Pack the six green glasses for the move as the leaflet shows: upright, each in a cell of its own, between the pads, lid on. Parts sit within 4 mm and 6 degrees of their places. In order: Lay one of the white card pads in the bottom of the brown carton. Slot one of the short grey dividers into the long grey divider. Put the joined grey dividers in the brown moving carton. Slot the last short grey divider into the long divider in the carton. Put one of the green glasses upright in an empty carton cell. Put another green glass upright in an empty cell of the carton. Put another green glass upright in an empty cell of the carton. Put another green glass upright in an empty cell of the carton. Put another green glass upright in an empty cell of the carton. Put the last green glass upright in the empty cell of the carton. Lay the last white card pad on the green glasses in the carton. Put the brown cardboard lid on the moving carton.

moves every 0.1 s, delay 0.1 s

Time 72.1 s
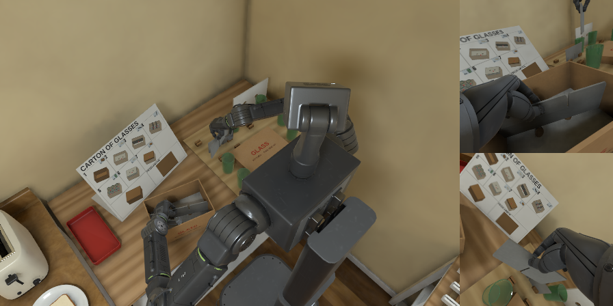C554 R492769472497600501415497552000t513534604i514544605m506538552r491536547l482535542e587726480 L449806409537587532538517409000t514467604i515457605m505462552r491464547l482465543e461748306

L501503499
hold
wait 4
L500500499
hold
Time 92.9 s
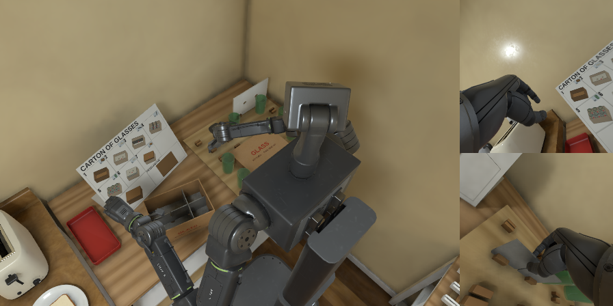C554 R491808503517596520445493583004t513527604i513552605m506536563r492534555l482533550e568743467 L408753388443570543557571458009t513476604i513445605m506463562r491466556l482467550e488757299

Rt500504500i501495500
Rt500504500i501495500
Rt500504500i500495500
Ri500495500
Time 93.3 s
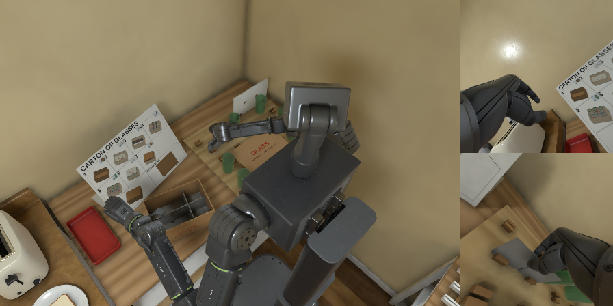C554 R491808503517596520445493583000t513532605i514547606m506536563r492534555l482533550e568743467 L408753388443570543557571458009t513476604i513445605m506463562r491466556l482467550e488757299

Rt501506498i501494498m500500499
Rt501513495i502488494m500500497r500500498l500500498
Rt502518492i503484492l501500498
Rt502519492m500500497r500500497
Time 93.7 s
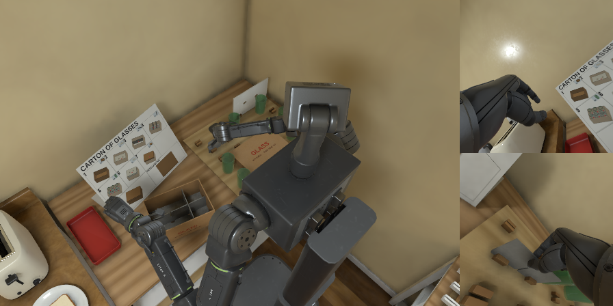C554 R491808503517596520445493583000t513532605i514544606m506537562r492534555l482533550e568743467 L408753387443570543557571458009t513476604i513445605m506463562r491466556l482467550e488757299

Rt502519492i503483492m500500497l501500498
Ri503482492r500500498
Rm500500497r500500498l500500498
R501497499
R501493499m500500497r500500498l500500498
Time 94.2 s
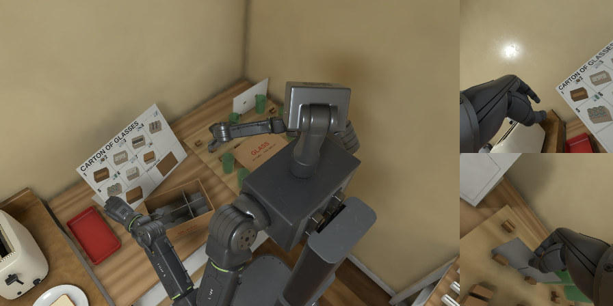C554 R491808503517596520445493583000t513534604i514544605m506537557r492534552l483533547e568743467 L408753388443570543557571458009t513476604i513445605m506463562r491466556l482467550e488757299

R501488500
R501482499m500500498r500500498l500501498e503493507
R499475495500498500500e504490509
R497469490500496500500e505489510
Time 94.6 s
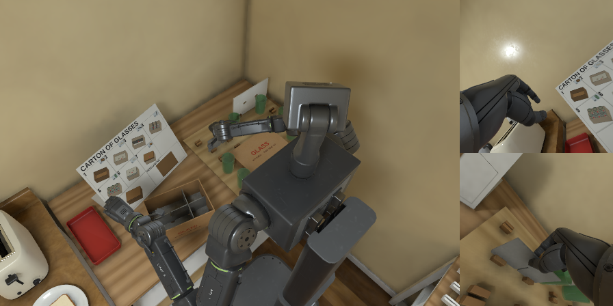C554 R491804502517597520445493583000t512534604i514544605m506537554r492534550l482533545e569742468 L408753388443570543557571458009t513476604i513445605m506463562r491466556l482467550e488757299

R493465480500492500500t503518493m500501499r500501499l500501499e504489509
R490463471500489500500
R485463461500484500500
R481464452500481500500
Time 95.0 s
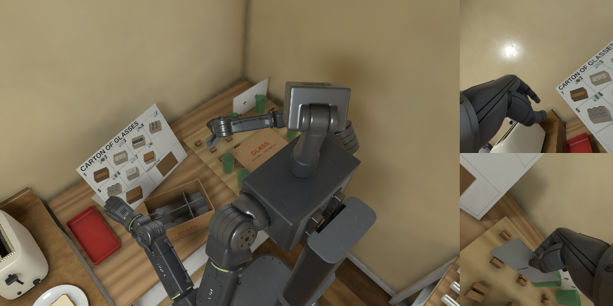C554 R488794497516596521439493579000t512534604i514544605m506537553r492534548l482535543e571738472 L408753388443570543557571458009t513476604i513445605m506463562r491466556l482467550e488757299

R479467446500478500500r500501499
R478470443500477500500e487493501
R477475441499477500500e483494499
R476481439499477500500e479496496
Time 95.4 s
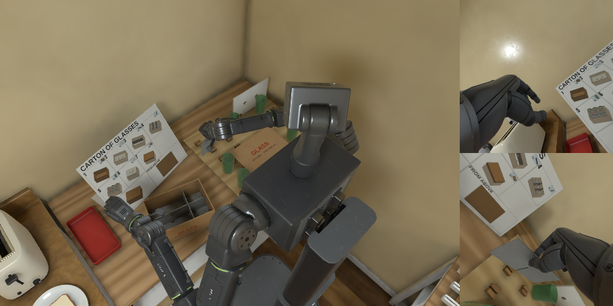C554 R481782481510596525422492562000t512534604i514544606m506538553r492535547l482535543e569736472 L408753388443570543557571458009t513476604i513445605m506463562r491466556l482467550e488757299

R475487438499477500500e476500492
R475492436500476500500e474502489
R475496435500476500500e472503487
R475498435500476500500e471503485
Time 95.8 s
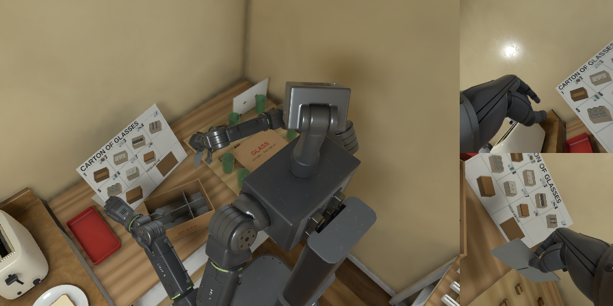C554 R472777460504596526408493540000t512534604i514544606m506538553r492535547l482535543e562735471 L408753388443570543557571458009t513476604i513445605m506463562r491466556l482467550e488757299

R475499436499477500500e469502483
R475499436499477500500e469501480
R475499436499477500500e468500478
R475499436499477501500e468499477
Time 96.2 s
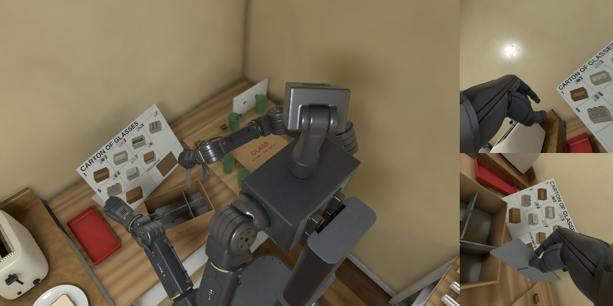C554 R462777439497596526401493513000t512534604i514544606m506538553r492535547l482535543e551736465 L408753387443570543557571458009t513476604i513445605m506463562r491466556l482467550e487757299

R476499436499477501500
R477499439500478501500
R479499445500480501500
R482499454500483500500
